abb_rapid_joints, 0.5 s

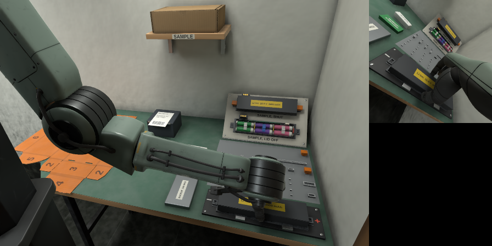R joints 104 17 60 43 -69 -97, 83 -530 42, 1 -16 -99, 92 -38 7, 35, tips 19 18 149, 20 92 150, 8 54 76, -14 51 67. Torso joints 836. Base. Camera -344 -315 578, 86 -4 -51, -9 -99 -6
MoveAbsJ [104.5,17.0,60.4,42.9,-68.8,-97.4], vmax, fine, tool0;
g_MoveTo 35.2;
Set_thumb [19.5,18.4,148.6];
Set_index [19.6,91.6,149.9];
Set_middle [7.8,53.8,76.1];
Set_ring [-13.8,51.3,66.9];
Set_torso [835.8];
Set_base [0.0,0.0,0.0];

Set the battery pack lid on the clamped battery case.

MoveAbsJ [104.5,17.0,60.4,42.9,-68.7,-97.5], vmax, fine, tool0;
g_MoveTo 45.1;
Set_thumb [19.5,10.3,148.7];
Set_index [19.4,99.7,150.0];
Set_middle [7.8,52.8,80.1];
Set_ring [-13.8,50.3,70.9];
